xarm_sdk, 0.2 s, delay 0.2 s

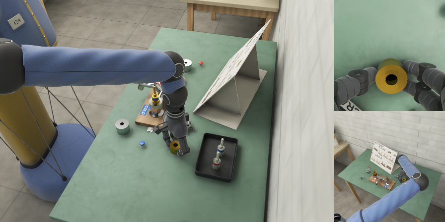R 853 -336 24, 0 0 -100, -64 77 0, 35, tips 0 -29 176, 15 29 178, -15 28 178. Base. Camera 977 -978 894, -16 68 -72, 98 20 -3
arm.set_servo_cartesian([852.9, -335.9, 24.3, -179.9, 0.0, -140.3])
arm.set_gripper_position(194)
arm.move_thumb(0.0, -28.7, 175.7)
arm.move_index(15.2, 29.0, 177.8)
arm.move_middle(-15.2, 28.1, 177.7)
base.move(0.0, 0.0, 0.0)

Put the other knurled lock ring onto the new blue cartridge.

arm.set_servo_cartesian([852.4, -335.3, 41.7, -179.5, 0.2, -135.8])
arm.set_gripper_position(98)
arm.move_thumb(0.0, -2.7, 165.5)
arm.move_index(15.2, 7.6, 170.6)
arm.move_middle(-15.2, 6.7, 170.6)
base.move(0.0, 0.1, 0.0)
